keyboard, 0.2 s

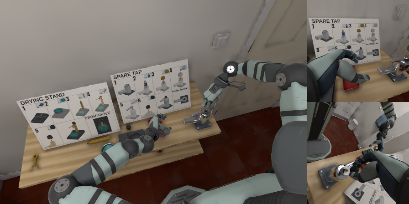R 258 727 475, -1 100 1, -78 0 -63, 18, tips 12 23 104, 20 52 105, 5 55 105, -9 36 47. L 44 746 383, 70 65 30, 40 -1 -92, 50, tips 12 -8 105, 20 -71 105, 5 -71 105, -8 -34 55. Base. Camera 909, -2 83 56, 100 3 0

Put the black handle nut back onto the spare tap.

R> f6 q9 x15 L> s1
